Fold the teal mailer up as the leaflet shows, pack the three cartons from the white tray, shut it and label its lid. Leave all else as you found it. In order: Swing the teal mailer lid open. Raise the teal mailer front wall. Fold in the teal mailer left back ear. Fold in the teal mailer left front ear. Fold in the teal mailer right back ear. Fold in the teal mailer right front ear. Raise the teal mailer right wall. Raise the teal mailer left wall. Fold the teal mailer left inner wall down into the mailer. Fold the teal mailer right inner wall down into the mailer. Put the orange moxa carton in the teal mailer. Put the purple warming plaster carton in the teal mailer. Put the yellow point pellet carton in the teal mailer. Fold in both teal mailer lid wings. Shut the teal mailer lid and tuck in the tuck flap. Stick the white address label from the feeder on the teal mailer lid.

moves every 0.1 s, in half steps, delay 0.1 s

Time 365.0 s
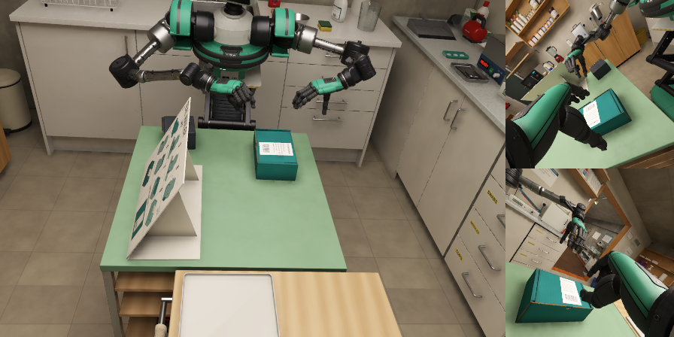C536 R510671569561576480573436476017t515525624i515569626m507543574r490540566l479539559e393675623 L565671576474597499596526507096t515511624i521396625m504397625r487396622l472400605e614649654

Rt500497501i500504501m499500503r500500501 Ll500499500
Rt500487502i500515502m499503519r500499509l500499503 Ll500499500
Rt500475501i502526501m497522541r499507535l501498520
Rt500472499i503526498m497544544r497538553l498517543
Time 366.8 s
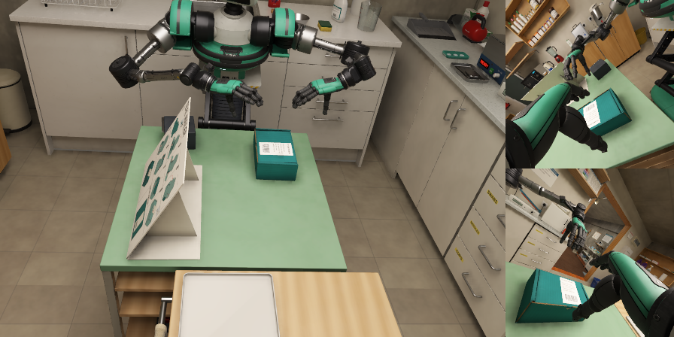C536 R510671569561576480573436476096t515488623i521601626m504606625r488607621l473601604e393675623 L565671576474597499596526507096t515512623i521396625m504394625r487393622l472397603e614649654

hold
hold
hold
hold
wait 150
done
